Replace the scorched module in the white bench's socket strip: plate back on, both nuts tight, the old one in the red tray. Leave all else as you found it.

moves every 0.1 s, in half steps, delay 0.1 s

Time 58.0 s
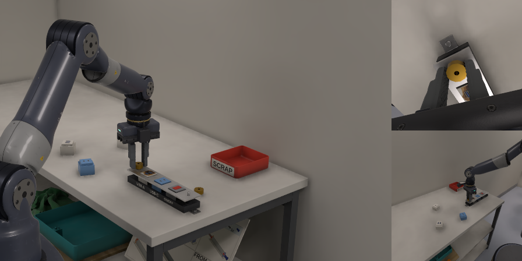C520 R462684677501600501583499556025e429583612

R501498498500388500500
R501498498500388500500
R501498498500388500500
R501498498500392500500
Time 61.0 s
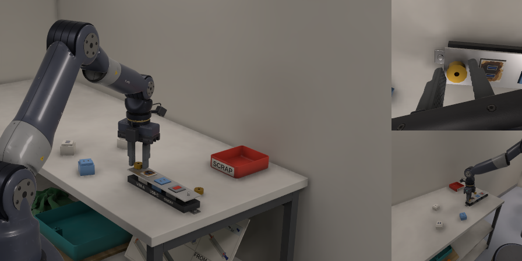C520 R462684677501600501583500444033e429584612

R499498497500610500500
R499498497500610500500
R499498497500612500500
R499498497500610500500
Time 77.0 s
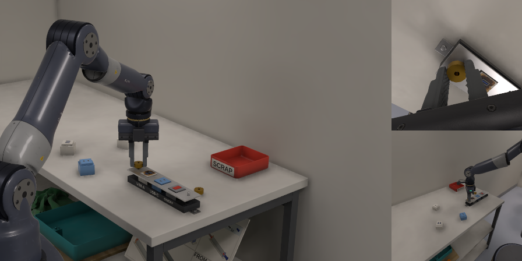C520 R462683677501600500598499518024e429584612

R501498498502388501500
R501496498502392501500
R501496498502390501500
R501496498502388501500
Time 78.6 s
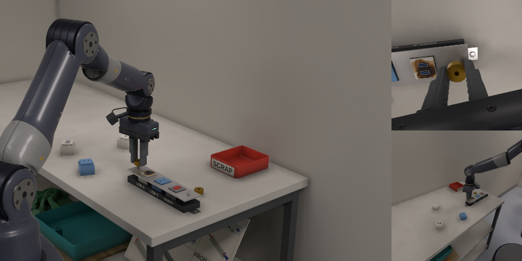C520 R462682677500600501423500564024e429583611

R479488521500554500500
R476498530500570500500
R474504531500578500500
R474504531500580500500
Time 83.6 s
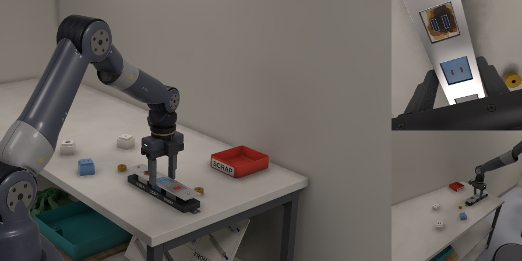C520 R479685656501600500577499564055e437579602

R484476487
R470478472
R446490452
R431510439
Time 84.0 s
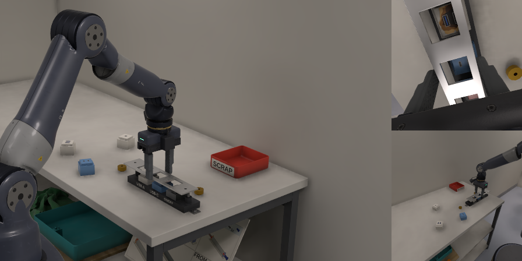C520 R476681653501600500577499564055e434575598

R439534446
R460550464
R482550483
R492542493
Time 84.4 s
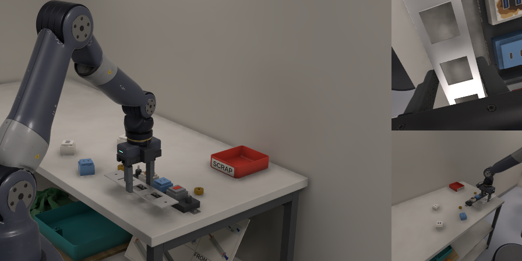C520 R464687643501600501577499564055e429571594

R499530497
R501518498
R501508498
hold
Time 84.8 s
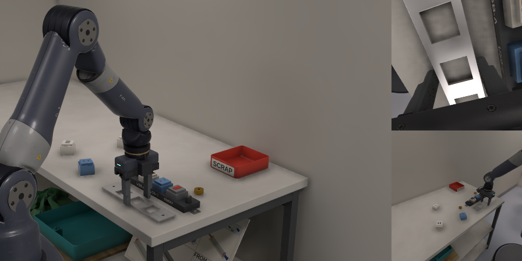C520 R463695642501600500577499564055e431573597

hold
hold
R499498497500500500513
hold
hold
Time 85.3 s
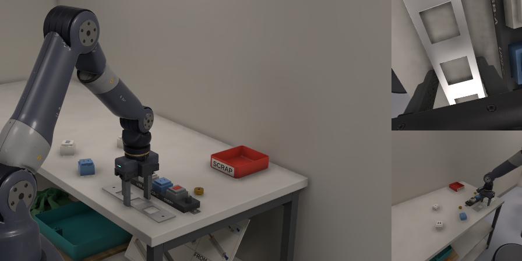C520 R463695642501600500577499564057e431574598

hold
R500490500500502500500
R500472500499504497500
R503460504498518487500
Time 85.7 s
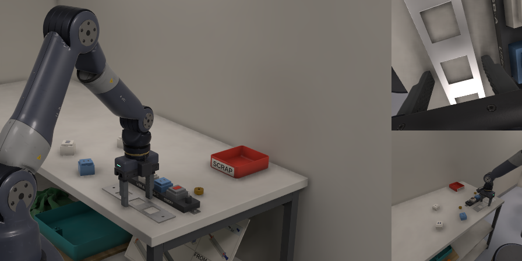C520 R463694642501600500577499564068e431573597

R506458510497538476500
R506464515500550468482
R507474516504554463500
R506482517511554463500
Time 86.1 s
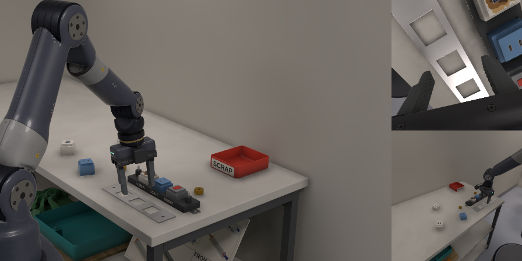C520 R464686645516599497589486543066e425570595

R507486520519550462500
R507488520526548466500
R505490519533544470500
R505492521537540475500
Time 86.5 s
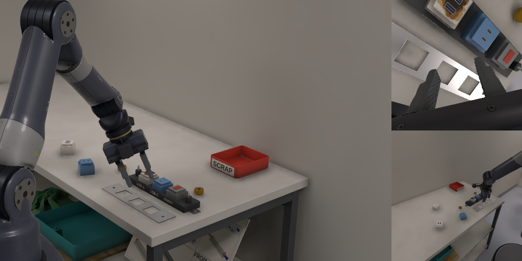C520 R466683649541591499591459504050e419569597

R504492523541536479500
R504494523545534484500
R503492524550532489500
R501494523549528495500
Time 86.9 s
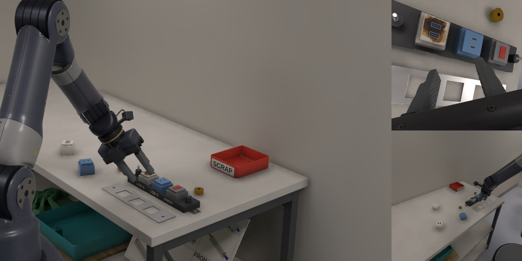C520 R467682654556582511579450466050e416569598

R499494522547524501500
R499494522549520506500
R499494522550520514500
R497496521543518517500
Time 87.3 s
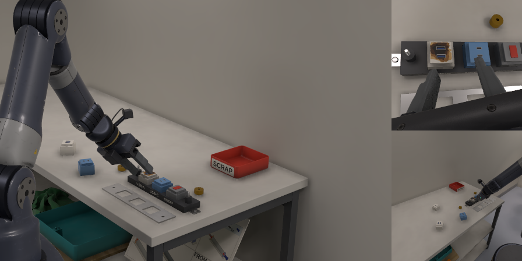C520 R466680659560575527571464439050e415569597

R497496519534514517500
R498498512525510516500
R501498507517506511500
R501498503509504505500
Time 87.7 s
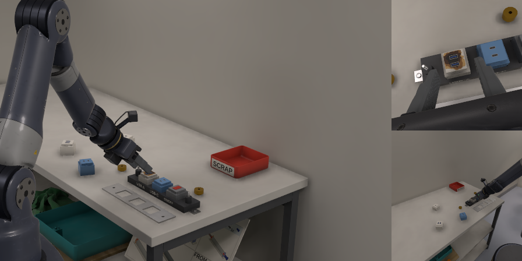C520 R466680664555572542566493425050e417568596

R500498500504502502500
R498498499502500501500
hold
hold
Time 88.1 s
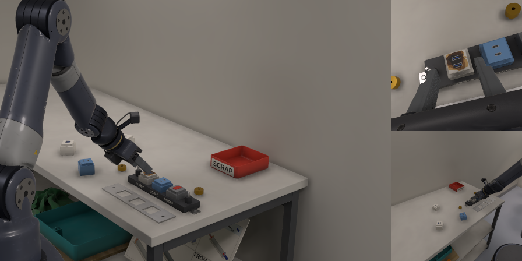C520 R466680665553572545564500423050e417568596

hold
R510512503
R516524509
R518530512
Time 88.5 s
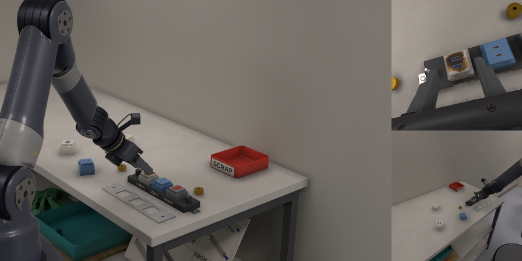C520 R467682666553572545564500423050e418569597

R517528511
R515524510
R510518508
R505510503
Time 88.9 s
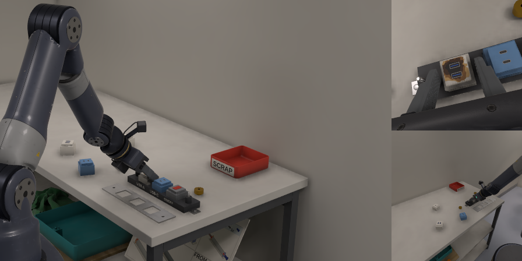C520 R470687669553572545564500423050e422573603

R503502499
hold
hold
R499498497500500500460
R499498497500500500460
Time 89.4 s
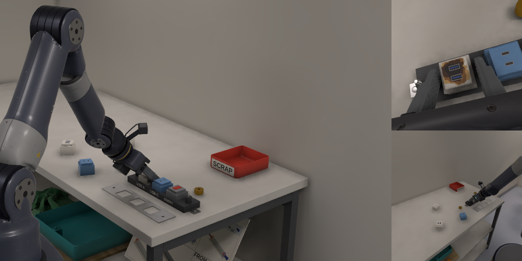C520 R471688669553572545564500423050e423575604

R499500497503500499460
R501500498503500499490
R501494498500500500490
R501484498499500502490
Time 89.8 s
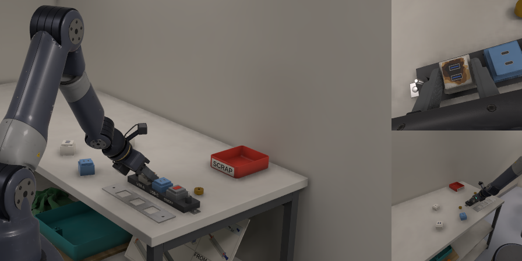C520 R471688669554571546564501423041e423575604

R500468500
R499454497
R514450503499500497500
R539448517497502496500
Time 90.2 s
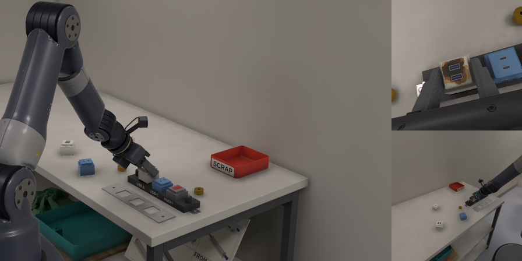C520 R471682669553572545564501423041e421571600

R569458531496506495500
R592480544494506494500
R604496551493504496500
R606500552494502499500
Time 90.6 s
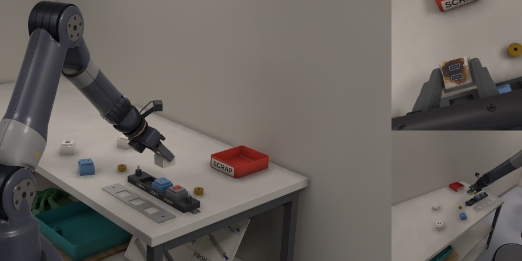C520 R484674676557571541562496421041e425573600

R608498553496498503500
R605498554500494504500
R606498556503490504500
R603498554504486502500
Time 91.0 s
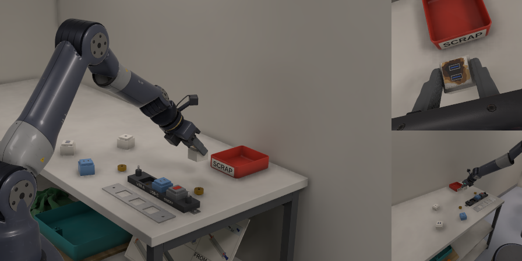C520 R508674688555574539562495422041e437584608

R596496550506484501500
R586496547509482500500
R563500535510484499500
R539506521507490499500
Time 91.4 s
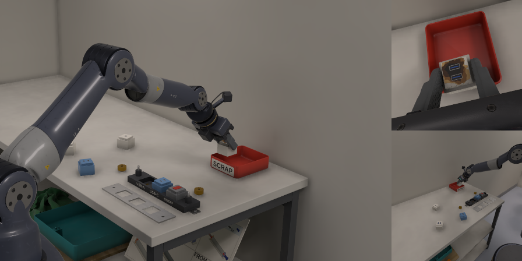C520 R527674698550573546569498428041e450599613

R516508509504496497500
R504504500501498498500
hold
hold
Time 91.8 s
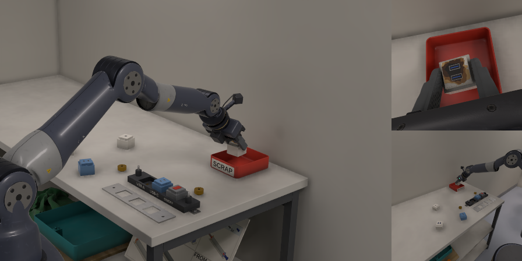C520 R534675703547571552574500433041e454605614

hold
R500510500
R501524503
R501538503
